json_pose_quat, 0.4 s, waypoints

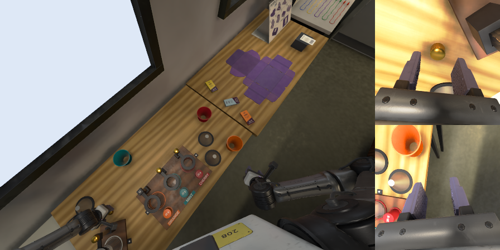R 142 -330 229, 39 -39 -83, -70 -71 0, 40. L 211 451 53, 0 0 -100, -62 78 0, 52. Base. Head -20 69. Camera 213 -19 962, 34 -12 -93, -34 -94 0
{"right": {"position": [0.142, -0.330, 0.229], "rotation": [0.111, 0.886, -0.362, 0.266], "gripper": 0.040}, "left": {"position": [0.211, 0.451, 0.053], "rotation": [0.002, 0.330, -0.944, 0.001], "gripper": 0.052}, "base": [0.000, 0.000, 0.000], "head": [-0.349, 1.200]}

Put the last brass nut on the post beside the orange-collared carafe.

{"left": {"position": [0.208, 0.449, 0.016], "rotation": [-0.001, 0.330, -0.944, -0.002], "gripper": 0.040}, "head": [-0.348, 1.200]}
